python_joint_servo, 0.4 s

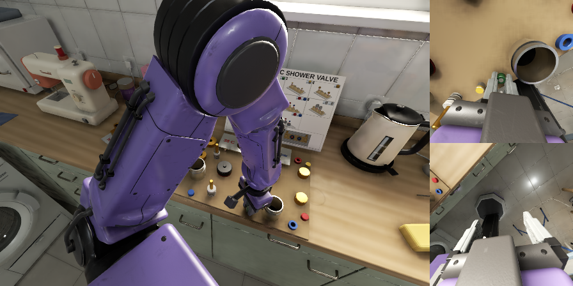R joints 152 65 58 127 -16 -119 97, 354 -235 268, 0 0 -100, 0 -100 0, 94. L joints 153 -11 8 131 24 -24 -17, 374 187 30, 0 0 -100, -31 -95 0, 19. Torso joints 766. Base. Head 47 46. Camera 105 59 604, 47 51 -72, 74 -68 0
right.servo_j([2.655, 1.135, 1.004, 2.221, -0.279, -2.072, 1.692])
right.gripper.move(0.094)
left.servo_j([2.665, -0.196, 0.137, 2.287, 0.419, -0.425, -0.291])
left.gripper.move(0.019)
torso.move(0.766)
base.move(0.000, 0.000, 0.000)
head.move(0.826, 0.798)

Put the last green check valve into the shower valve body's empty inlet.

right.servo_j([2.657, 1.137, 1.004, 2.223, -0.278, -2.073, 1.694])
left.servo_j([2.819, -0.183, 0.128, 2.315, 0.429, -0.573, -0.242])
left.gripper.move(0.009)
